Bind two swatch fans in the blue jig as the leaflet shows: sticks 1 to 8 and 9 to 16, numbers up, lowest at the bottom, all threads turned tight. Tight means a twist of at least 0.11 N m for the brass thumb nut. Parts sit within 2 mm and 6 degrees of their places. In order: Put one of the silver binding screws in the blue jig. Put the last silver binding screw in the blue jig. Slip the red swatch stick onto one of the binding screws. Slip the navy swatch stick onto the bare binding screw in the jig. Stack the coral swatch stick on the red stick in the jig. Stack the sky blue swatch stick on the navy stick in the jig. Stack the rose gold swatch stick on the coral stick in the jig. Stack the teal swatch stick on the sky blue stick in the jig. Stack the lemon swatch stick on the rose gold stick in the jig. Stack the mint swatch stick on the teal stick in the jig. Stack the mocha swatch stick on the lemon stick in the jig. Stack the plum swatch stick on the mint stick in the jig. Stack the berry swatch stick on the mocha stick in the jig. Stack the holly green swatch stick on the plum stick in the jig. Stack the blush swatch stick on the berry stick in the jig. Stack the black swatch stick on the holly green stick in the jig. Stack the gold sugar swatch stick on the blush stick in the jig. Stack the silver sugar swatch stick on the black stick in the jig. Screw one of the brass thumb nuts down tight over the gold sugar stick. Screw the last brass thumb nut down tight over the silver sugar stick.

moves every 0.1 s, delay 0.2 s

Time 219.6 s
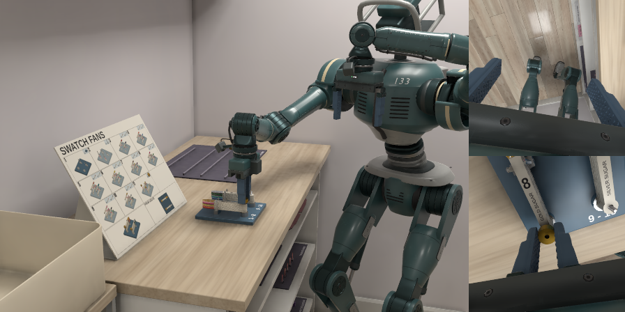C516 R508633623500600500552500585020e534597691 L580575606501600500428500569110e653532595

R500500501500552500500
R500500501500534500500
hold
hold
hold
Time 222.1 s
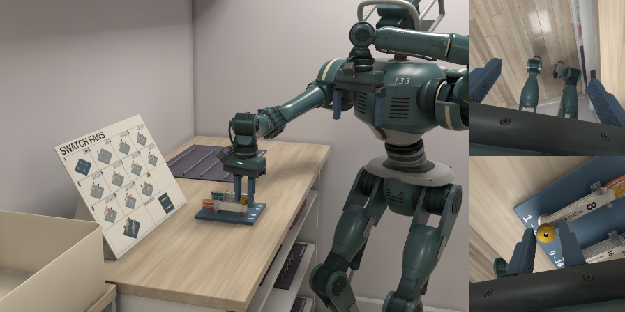C516 R509633623500600500412500547030e530594694 L580575606501600500428500569110e653531595

R500500500500444500500
R499499500500444500500
R500500500501444500500
R500500500501444500500
R500500500500444500500
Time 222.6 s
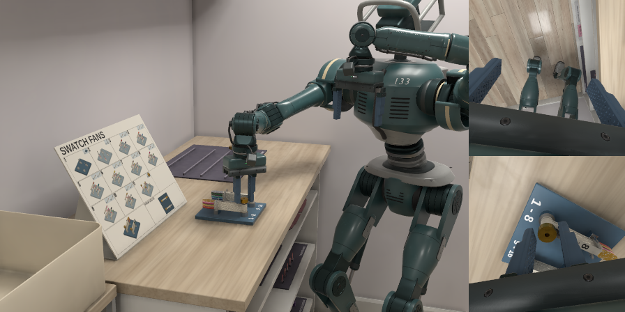C516 R509633623500600500413500451030e528590695 L580575606501600500428500569110e653532595

R499500500500445500500
R500500500500444500500
R501500500501444500500
R500500500500445500500
R500500500500444500500e497494501
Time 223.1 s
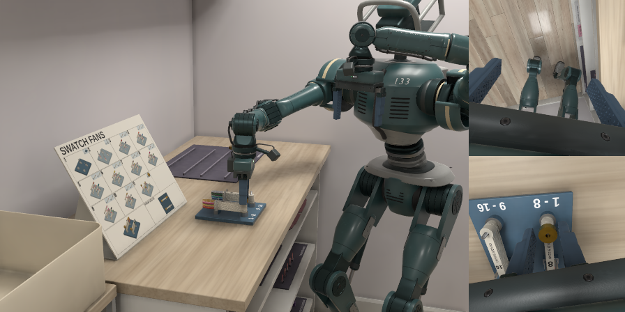C516 R508633623500600500496500400030e527588696 L580575606501600500428500569110e653532595

R499500500500444500500
R500499500500444500500
R500500500500456500500
R500500500500477500500
hold
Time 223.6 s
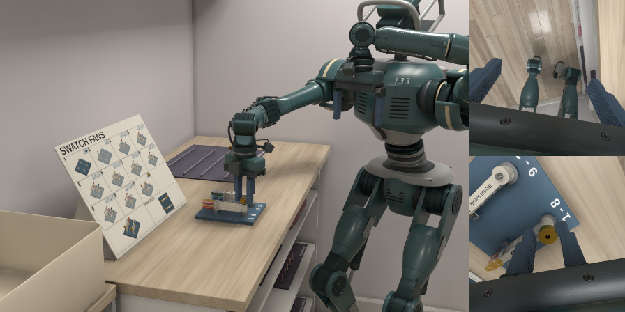C516 R509633623500600500581500442030e526586696 L580575606501600500428500569110e653532595

hold
R500500500500501500489
hold
hold
hold
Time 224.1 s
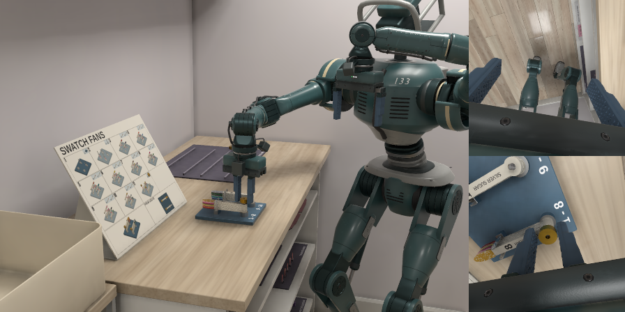C516 R509633623500600500587500451023e525586696 L580575606501600500428500569110e653532595

R500500500500512500500
R500500500500534500500
R500500500500551500500
R499500500500557500500e501501499
R499500500500557500500
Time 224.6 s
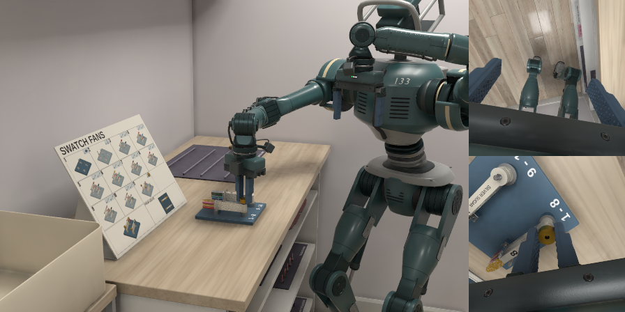C516 R509633623500600500568500427020e526586696 L580575606501600500428500569110e653532595

R499500500500557501500
R500500501500557500500
R500500501500558500500
R500500501500557500500
R500500500500558500500
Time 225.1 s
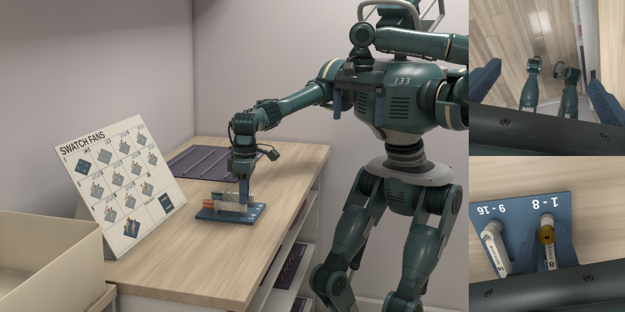C516 R509633623500600499472500404020e527588696 L580575606501600500428500569110e653531595

R500500500500558500500e502503498
R501500500500557500500
R500500500500557500500
R500500500500557500500
R500500500500558500500
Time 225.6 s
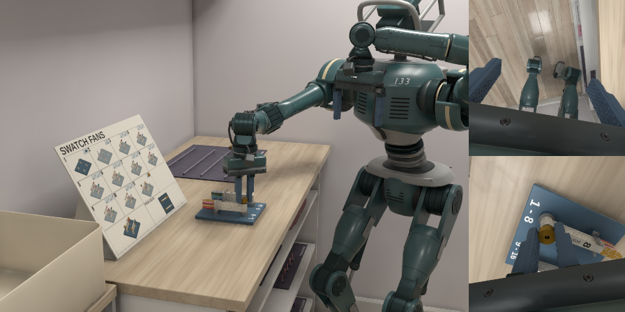C516 R509633623500600500403500475020e528591695 L580575606501600500428500569110e653532595

R500500500499558500500
R500500500499558500500e502504499
R500500500500557500500
R500500500500558500500
R500500500499557500500
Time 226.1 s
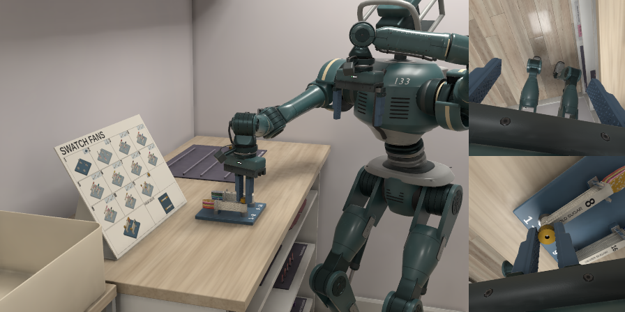C516 R509633623500600500429500571020e530593694 L580575606501600500428500569110e653532595

R500500500499557500500
R500500500500557500500
R500500500500558500500e504503497
R500500500500557500500
R500500500500558500500
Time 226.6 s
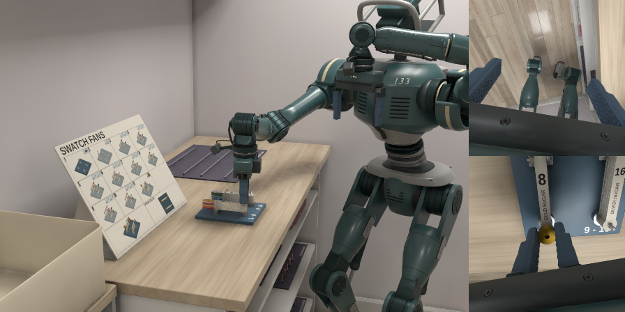C516 R509633623500600500524500597020e532596692 L580575606501600500428500569110e653532595

R500500500500557500500
R500500500500557500500
R500500500499558501500
R500500500499545501500
R500500500500523500500
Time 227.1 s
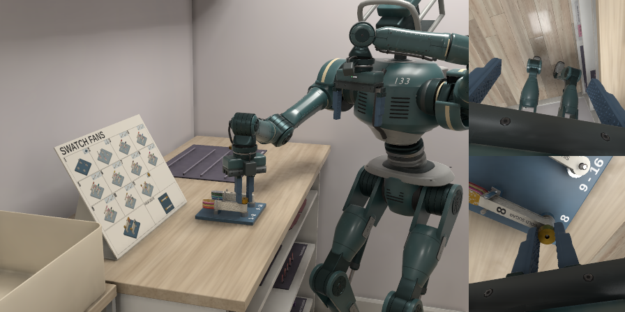C516 R509633623500600500593499538020e536599690 L580575606501600500428500569110e653531595

hold
hold
R500500500500500500509
hold
hold
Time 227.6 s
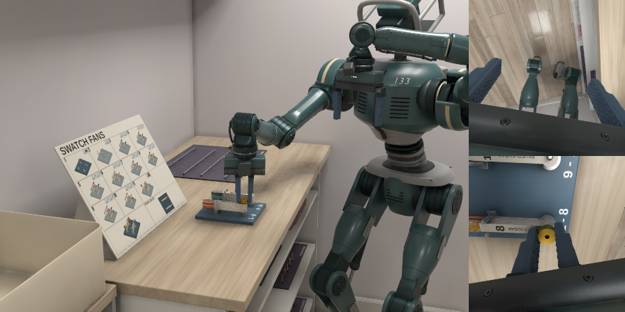C516 R509633623500600500600500498020e537600689 L580575606501600500428500569110e653531595

hold
R500500500500496500500
R500500500500477500500e494497504
R500500500500456500500
R499500500500445500500
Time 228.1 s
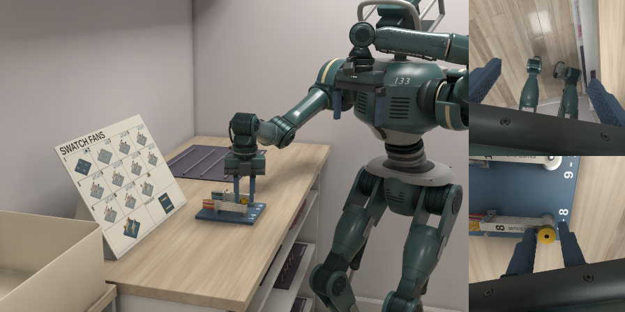C516 R509633623500600500600500503029e537600689 L580575606501600500428500569110e653531595

R500500500500442500500
R500500500500442500500
R500500500501443500500
R500500500501443500500
R500500500500443500500e493494504
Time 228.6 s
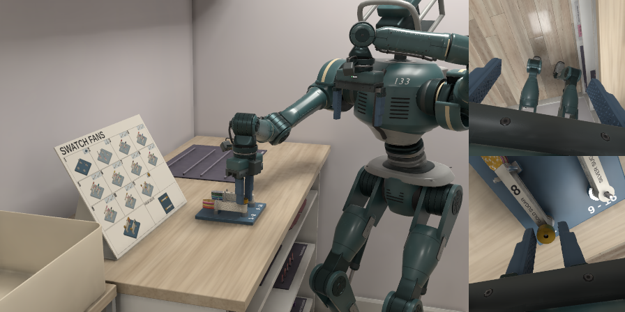C516 R509633623500600500553500585029e534598692 L580575606501600500428500569110e653532595

R500500500500443500500
R500500500500443500500
R500500500501443500500
R500500500501443500500
R500500500501443500500
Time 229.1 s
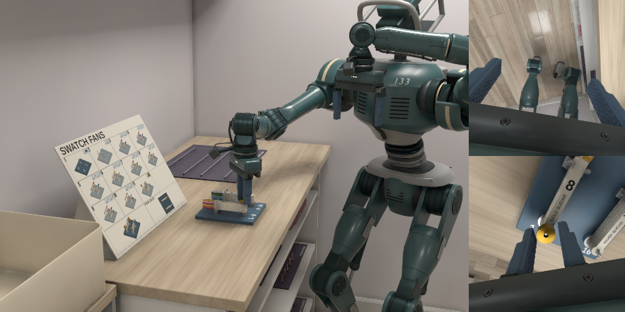C516 R509633623500600500454500589029e531595693 L580575606501600500428500569110e653532595

R500500500500443500500
R500500500500442500500e494492503
R500500500501443500500
R500500500501443500500
R500500500500443500500
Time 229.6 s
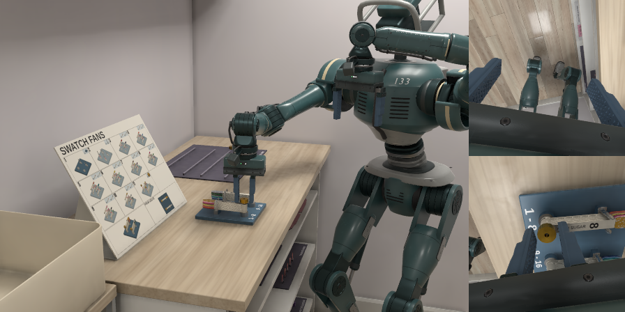C516 R509633623500600500400500506029e529592695 L580575606501600500428500569110e653532595

R500500501500443500500
R500500500501443500500
R500500500501442500500
R500500499500443500500
R500500500500443500500
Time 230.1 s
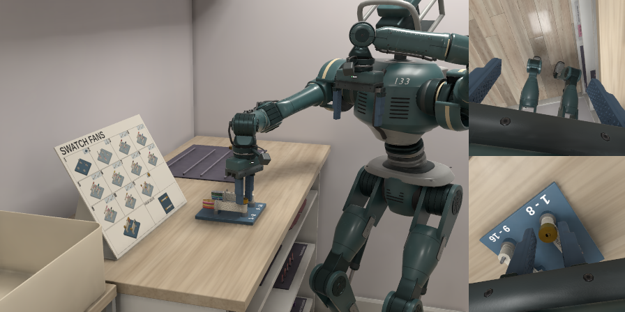C516 R509633623500600500444500417029e527589695 L580575606501600500428500569110e653532595

R500500500500442500500
R500500500501442500500
R500500500501443500500e498493501
R500500500500443500500
R499500501500446500500
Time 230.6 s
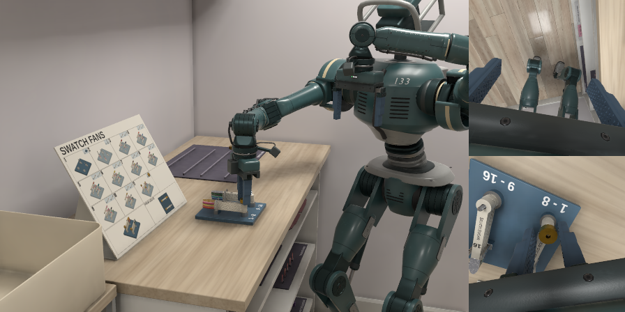C516 R509633623500600500542500409029e526587696 L580575606501600500428500569110e653532595

R499500500500465500500
hold
hold
R501500500500500500489
hold
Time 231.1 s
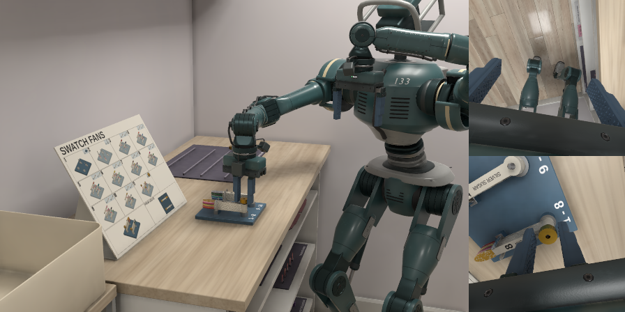C516 R508633623500600500587500451029e525585696 L580575606501600500428500569110e653532595

R500500500
hold
R500500500500504500500
R500500500500523500500
R500500500500544500500
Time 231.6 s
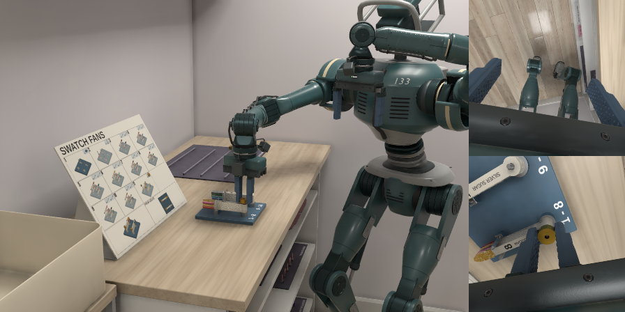C516 R509633623500600500587500451021e525585696 L580575606501600500428500569110e653532595

R500500500500555500500
R500500500499558500500e500502500
R499500501499558500500
R499500501500557500500
R499500501500557500500
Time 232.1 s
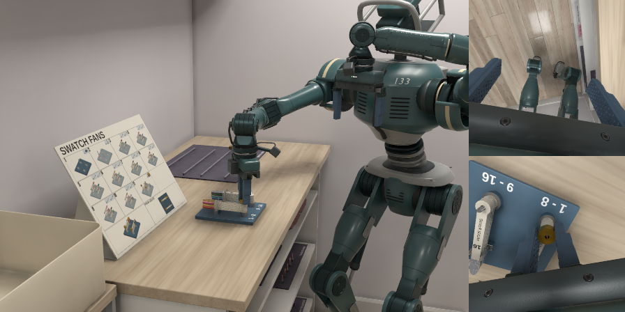C516 R509633623500600500522500402021e526587696 L580575606501600500428500569110e653532595

R500500500500558500500
R500500500500558500500
R501500500500557500500
R501500500500558500500
R500500500500558500500e502502499
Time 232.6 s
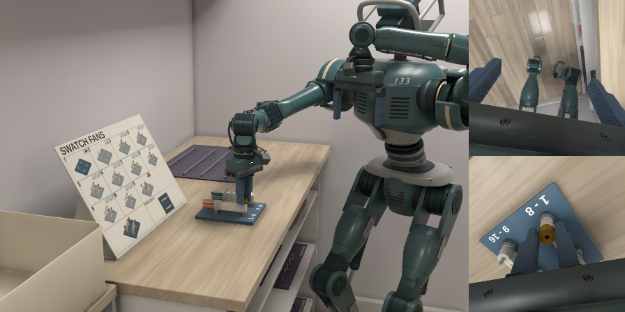C516 R508633623500600500435500424021e527589695 L580575606501600500428500569110e653532595

R500500500500558499500
R500500500499557500500
R500500500499557500500
R500500500500558500500
R500500500500558500500
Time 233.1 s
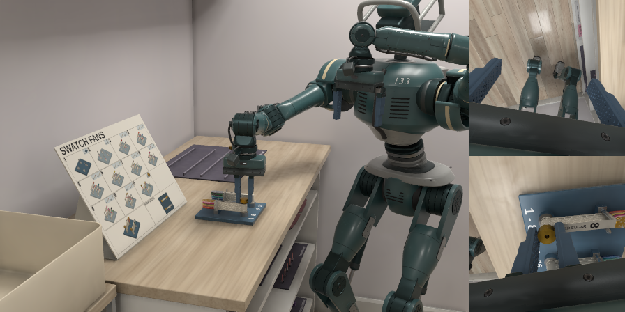C516 R509633623500600500404500527021e528592695 L580575606501600500428500569110e653532595

R500500500500558500500
R499500500499558500500e502504499
R499500500500557500500
R500500500500557500500
R500500500500557501500
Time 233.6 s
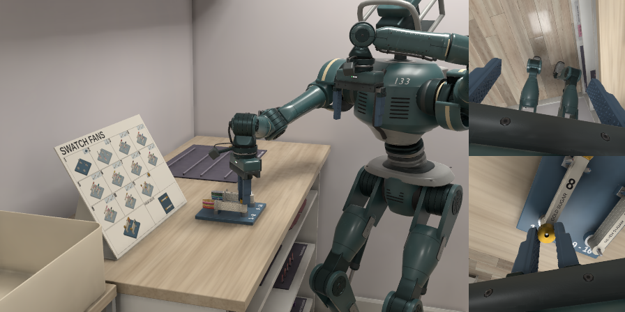C516 R509633623500600500474500597020e531595693 L580575606501600500428500569110e653532595

R500500501500557501500
R500500501500557500500
R500500500499557500500
R500500500499558500500e504504498
R500500500500558500500
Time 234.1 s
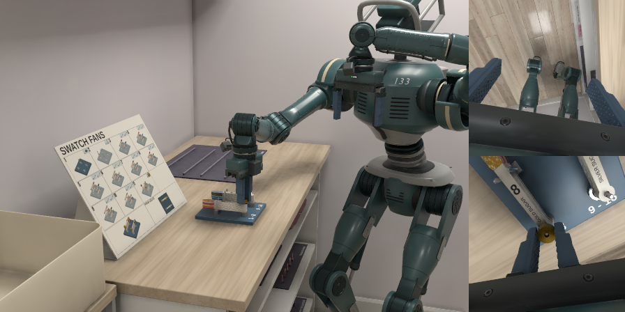C516 R509633623500600500569500572020e534598692 L580575606501600500428500569110e653532595

R500500500500553500500
R500500500500535500500
hold
hold
R500500500500500501500
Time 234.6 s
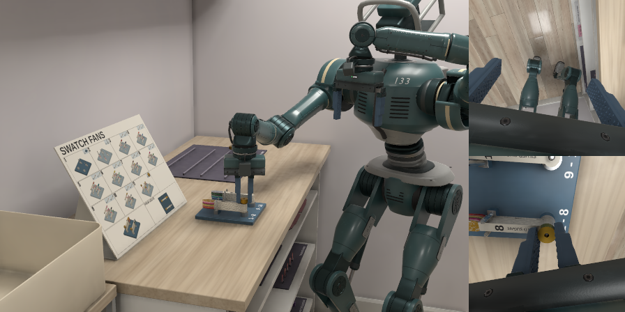C516 R509633623500600500600500498020e536600690 L580575606501600500428500569110e653531595

hold
hold
R500500500500500500509
hold
hold
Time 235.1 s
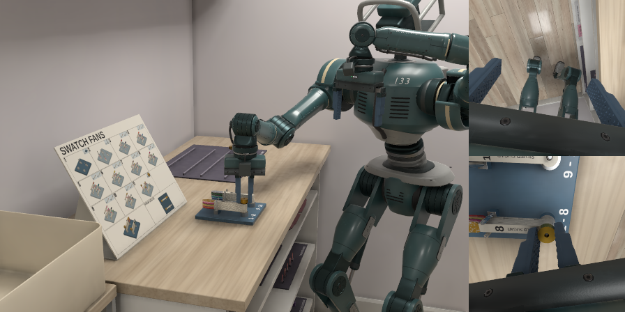C516 R509633623500600500600500497020e537600690 L580575606501600500428500569110e653531595

hold
R500500500500496500500
R500500500500477500500
R500500500500456500500
R500500500500445500500
